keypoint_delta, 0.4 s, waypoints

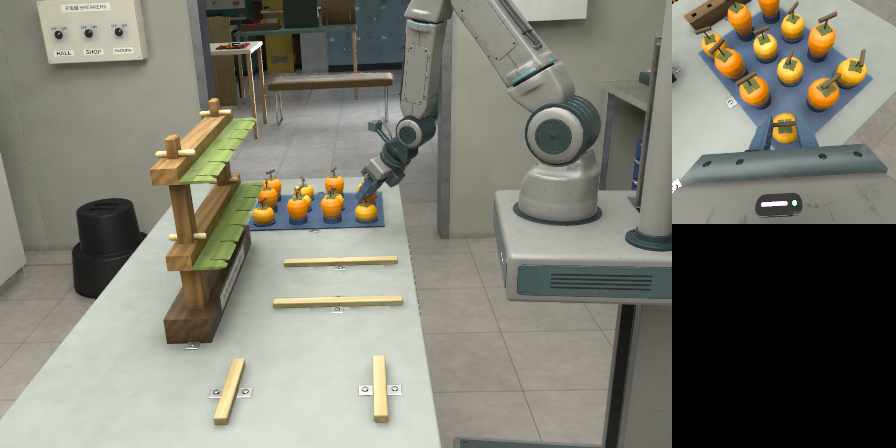R 47 511 1518, -50 76 41, 64 0 77, 31. Base. Camera 581, -2 36 93, 100 5 0

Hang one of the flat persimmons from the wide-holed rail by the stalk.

R497492498504502501498502494 B500500500
